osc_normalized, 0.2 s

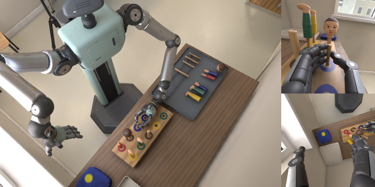R 431 -441 462, 0 0 -100, 0 100 0, 126, tips 0 -75 145, 23 74 147, 0 74 147, -23 74 147. L 471 -79 89, 22 -97 -7, -97 -22 4, 5, tips 0 13 145, 23 -9 146, 0 -10 146, -23 -10 146. Base. Camera 882 -292 1454, -37 24 -90, 64 76 -6

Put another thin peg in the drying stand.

[0.000, 0.000, 0.000, 0.000, 0.000, 0.000, -1.00, 0.000, 0.000, 0.000, 0.000, 0.000, 0.000, 0.000, 0.000, 0.000, 0.000, 0.000, 0.000, 0.000, -0.002, -0.018, 0.000, 0.000, 0.000, 1.00, 0.000, 0.000, 0.000, 0.000, 0.000, 0.000, 0.000, 0.000, 0.000, 0.000, 0.000, 0.000, 0.000, 0.000, 0.000]
